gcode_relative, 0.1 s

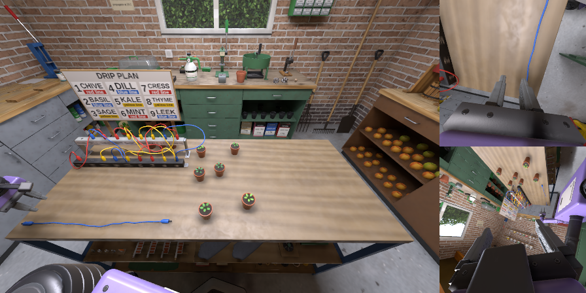R 310 -367 560, 37 78 -51, -89 14 -44, 94. L 205 726 106, 17 9 -98, -97 -17 -18, 30. Base. Head 15 42. Camera 131 22 609, 72 19 -67, 26 -97 0

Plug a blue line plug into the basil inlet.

T2 G91 G1 X-10.3 Y14.5 Z-9.7 A2.1 B2.7 C1.3 S30.4
